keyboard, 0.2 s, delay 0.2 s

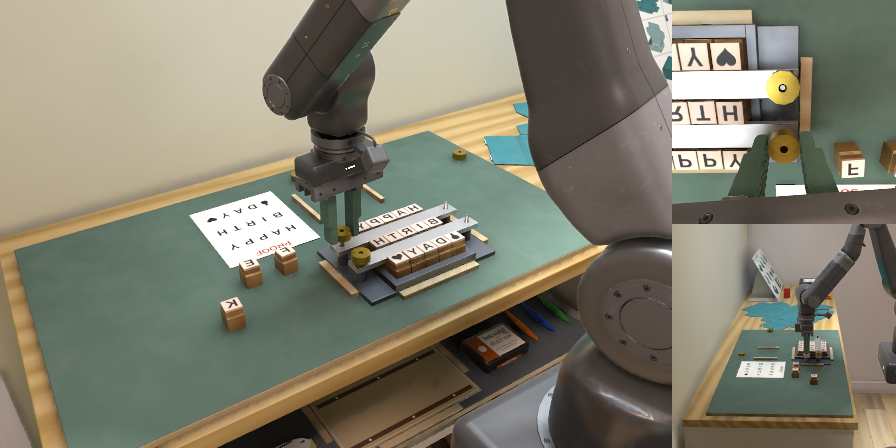R -7 454 720, 0 100 0, -82 0 -58, 25. Base. Camera 528, -2 52 85, 100 3 0

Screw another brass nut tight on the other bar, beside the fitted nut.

> f1 x25
